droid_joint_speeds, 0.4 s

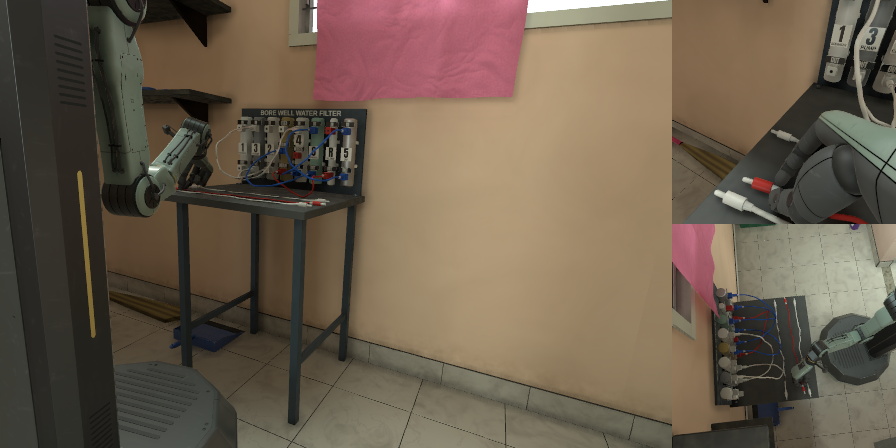R joints -8 1 124 19 -82 23, 544 180 739, 0 52 -86, 100 0 -1, 0, tips 20 43 148, 22 68 149, 8 52 89, -13 48 79. Torso joints 455. Base. Camera -565 -648 887, 95 23 -20, 24 -97 5

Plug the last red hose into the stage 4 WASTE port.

[-0.26, 0.00, -0.02, -0.32, 0.12, 0.36, 1.00, 0.007, 0.059, -0.023, 0.011, -0.057, -0.023, -0.001, 0.000, -0.013, -0.001, 0.000, -0.013, 0.000, 0.000, 0.000, 0.000]
